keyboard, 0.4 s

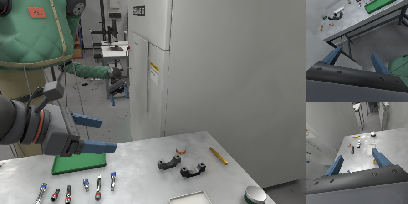R -107 252 363, 74 46 49, 51 8 -85, 88. L -181 473 1037, 28 52 -80, -85 52 5, 91. Camera 1412, 1 42 91, 100 -3 0

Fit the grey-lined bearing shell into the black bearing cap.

R> d44 f52 w34 k1 e2 j2 x13 L> d37 r12 s72 i10 e2 l13 x9
